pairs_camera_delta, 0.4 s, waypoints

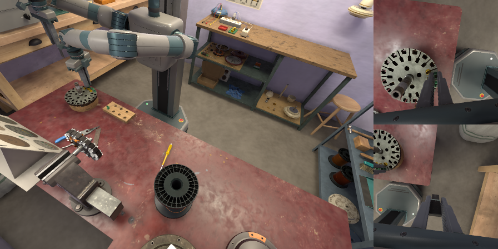R -729 -456 960, -13 64 75, -88 -43 21, 25. L -569 -233 988, -13 65 75, 22 -72 66, 9. Base. Camera 747, 13 -65 -75

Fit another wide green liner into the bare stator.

R: position x=+0 y=+0 z=+0 grip=-9 | L: position x=-1 y=+3 z=+3 rotation rx=+0.0 ry=-0.1 rz=+0.0 grip=-1 | base forward=+0 left=+0 turn_left=+0.0
